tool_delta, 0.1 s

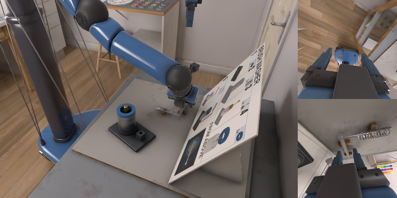R 135 531 647, 23 82 53, -91 0 41, 36. L 187 366 1049, 0 100 0, -11 0 -99, 94. Base. Camera 567, 0 62 78, 100 0 0

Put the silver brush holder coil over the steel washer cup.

R503500504500500500464 L500500500 B500500500
